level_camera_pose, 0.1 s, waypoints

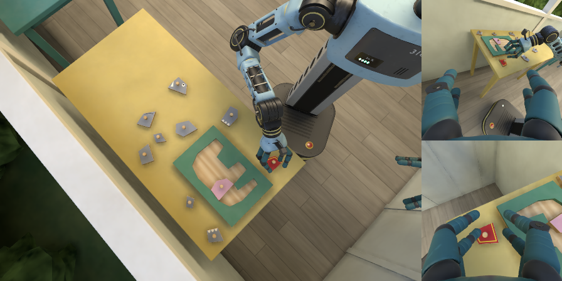R 220 880 116, 21 73 -65, -95 0 -31, 38, tips 19 -27 131, 19 27 131, -19 27 131, -19 -27 131. L 555 729 42, -85 52 -5, -23 -30 92, 112, tips 19 66 131, 19 -66 131, -19 -66 131, -19 66 131. Base. Camera 976, -1 97 22, 100 1 0
R555720279521573435405500469038t500500500i500500500m500500500r500500500 L639682261415552495477470592112t500500500i500500500m500500500r500500500 B500500500

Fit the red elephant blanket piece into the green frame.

R559725281523573435406501467038 L639682260415552495477470593112 B500500501
